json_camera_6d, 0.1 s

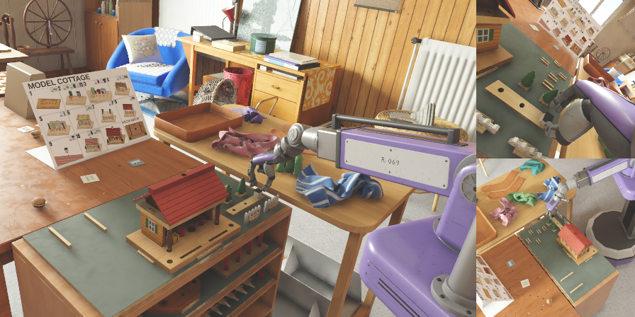R 66 83 1287, -11 90 43, -76 -35 55, 27, tips 15 27 122, 24 68 123, 6 69 123, -9 31 78, -18 32 70. Base. Camera 692, 10 -90 -43
{"arm": {"position": [0.066, 0.083, 1.287], "rotation": [-0.641, 0.268, -0.719, -0.760, -0.352, 0.547], "gripper": 0.027, "thumb": [0.015, 0.027, 0.122], "index": [0.024, 0.068, 0.123], "middle": [0.006, 0.069, 0.123], "ring": [-0.009, 0.031, 0.078], "little": [-0.018, 0.032, 0.070]}, "base": [0.000, 0.000, 0.000]}

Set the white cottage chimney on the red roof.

{"arm": {"position": [0.065, 0.098, 1.294], "rotation": [-0.641, 0.269, -0.719, -0.760, -0.351, 0.547], "gripper": 0.027, "thumb": [0.016, 0.027, 0.122], "index": [0.024, 0.068, 0.123], "middle": [0.006, 0.068, 0.123], "ring": [-0.008, 0.031, 0.078], "little": [-0.018, 0.032, 0.070]}, "base": [0.000, 0.000, 0.000]}
